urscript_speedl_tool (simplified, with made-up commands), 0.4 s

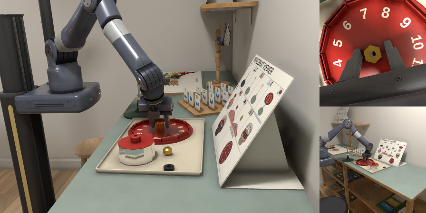R -17 365 1031, 10 86 49, 98 1 -22, 42. Base. Camera 398, -1 28 96, 100 5 0

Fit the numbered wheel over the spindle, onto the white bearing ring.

speedl(in_tool([0.000, 0.000, 0.000, -0.01, 0.00, -0.01]), a=5)
rq_move(253)
set_base([0.000, 0.000, 0.000])
